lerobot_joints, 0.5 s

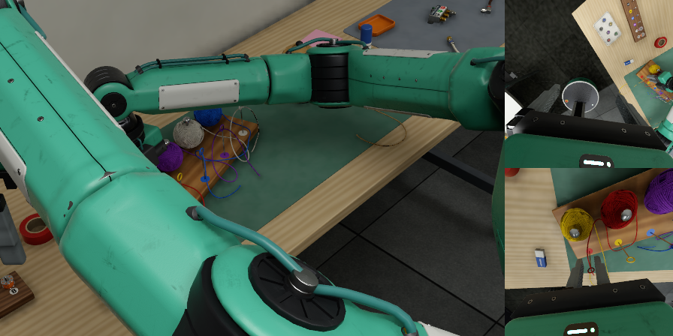R joints 55 48 -46 78 73 -106 57, 629 -411 890, -17 11 -98, -58 -81 0, 22. L joints 122 5 -104 60 -57 98 -127, 649 -17 1258, 0 0 -100, 0 -100 0, 110. Torso joints 638. Camera 395 514 1763, 4 -75 -66, -100 -1 -5
{"right_j1.pos": 54.5, "right_j2.pos": 47.5, "right_j3.pos": -46.4, "right_j4.pos": 77.8, "right_j5.pos": 73.2, "right_j6.pos": -105.9, "right_j7.pos": 56.8, "right_grip.pos": 20, "left_j1.pos": 122.4, "left_j2.pos": 5.1, "left_j3.pos": -103.6, "left_j4.pos": 59.8, "left_j5.pos": -57.3, "left_j6.pos": 97.9, "left_j7.pos": -127.0, "left_grip.pos": 100, "t1.pos": 637.7}

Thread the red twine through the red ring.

{"right_j1.pos": 51.4, "right_j2.pos": 50.4, "right_j3.pos": -46.3, "right_j4.pos": 86.5, "right_j5.pos": 70.9, "right_j6.pos": -102.6, "right_j7.pos": 58.1, "right_grip.pos": 20, "left_j1.pos": 122.4, "left_j2.pos": 5.2, "left_j3.pos": -103.5, "left_j4.pos": 59.9, "left_j5.pos": -57.3, "left_j6.pos": 97.9, "left_j7.pos": -126.9, "left_grip.pos": 100, "t1.pos": 637.7}
